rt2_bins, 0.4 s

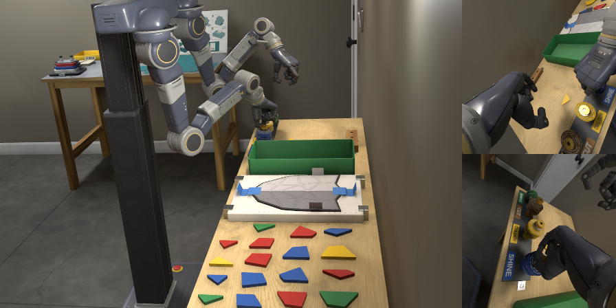R 332 146 90, 0 0 -100, 40 92 0, 0, tips 20 41 106, 20 50 106, 6 44 70, -10 40 62, -21 39 56. L 414 268 213, -5 -7 -100, -82 58 0, 24, tips 16 -20 106, 17 -74 107, 6 -43 74, -10 -40 66, -21 -39 60. Base. Camera 537 -1763 775, -16 91 -38, 99 14 -8

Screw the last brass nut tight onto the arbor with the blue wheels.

0 129 117 128 128 128 132 255 126 112 136 125 144 135 128 128 129 128 128 129 128 128 129 128 128 128 128 128 128 190 128 128 128 128 128 128 128 128 128 128 128 128 128 128 128 128 128 128
